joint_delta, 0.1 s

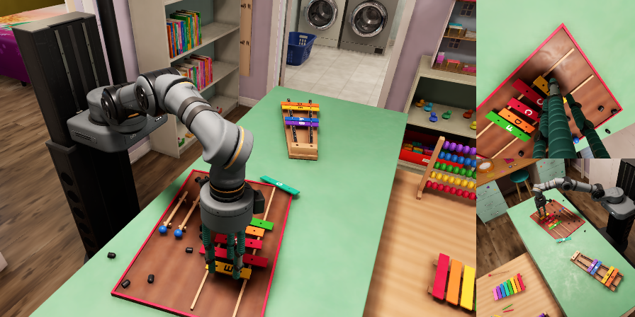R joints 27 -1 56 45 -30 92 -65, 651 -297 52, 1 -5 -100, 21 -98 5, 46. Torso joints 700. Base. Camera 878 -704 665, -36 73 -58, 89 46 2

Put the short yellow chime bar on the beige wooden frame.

R468497415694488299651500 B500500500
